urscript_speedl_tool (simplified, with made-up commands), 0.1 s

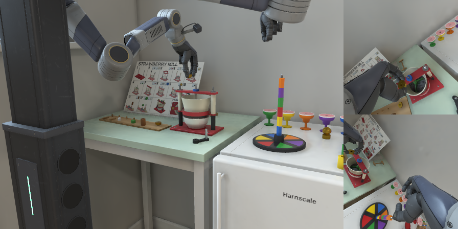R 325 14 1104, 0 100 0, 12 0 99, 21, tips 16 22 106, 17 72 108, 6 43 74, -10 40 66, -21 39 60. L 68 127 1258, 1 100 -1, -54 -1 -84, 18, tips 15 -29 124, 23 -60 125, 7 -64 125, -10 -43 55, -22 -42 51. Base. Camera 1218, -1 23 97, 100 3 0

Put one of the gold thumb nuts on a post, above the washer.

right: speedl(in_tool([0.000, 0.000, 0.000, 0.00, 0.00, 0.00]), a=5)
right: rq_move(197)
right: set_thumb([0.000, 0.000, 0.000])
right: set_index([0.000, 0.000, 0.000])
right: set_middle([0.000, 0.000, 0.000])
right: set_ring([0.000, 0.000, 0.000])
right: set_little([0.000, 0.000, 0.000])
left: speedl(in_tool([0.206, -0.085, -0.036, 0.00, 0.00, 0.00]), a=5)
left: rq_move(246)
left: set_thumb([0.000, 0.000, 0.000])
left: set_index([0.000, 0.000, 0.000])
left: set_middle([0.000, 0.000, 0.000])
left: set_ring([0.000, 0.000, 0.000])
left: set_little([0.000, 0.000, 0.000])
set_base([0.000, 0.000, 0.00])
